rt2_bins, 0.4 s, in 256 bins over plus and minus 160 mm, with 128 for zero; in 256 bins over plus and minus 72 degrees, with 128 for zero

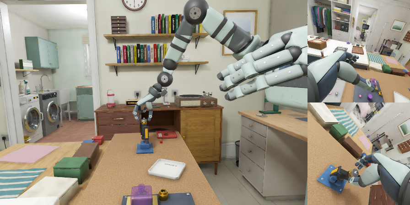R 500 -379 144, 1 0 -100, 97 -26 1, 35, tips 13 15 105, 20 63 105, 5 63 105, -8 34 55. L 419 221 330, 29 -83 -48, -95 -30 -4, 81, tips 13 10 103, 18 -89 104, 3 -89 105, -11 -90 102. Base. Camera 593 450 338, -17 -98 -14, -99 17 -2

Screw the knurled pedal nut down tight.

0 128 128 128 128 128 208 143 128 128 128 128 128 128 128 128 128 128 128 128 128 127 128 128 128 128 0 128 128 128 128 128 128 128 128 128 128 128 128 128 128 128
